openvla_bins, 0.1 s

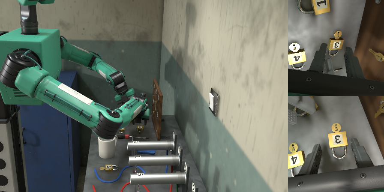R -25 146 1734, 2 53 84, 100 5 -6, 54. L -64 88 1781, 42 88 23, 91 -38 -18, 33. Base. Camera 1622, 4 -94 -35

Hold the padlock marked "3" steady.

128 128 128 128 128 128 126 128 128 128 128 128 128 76 128 128 128
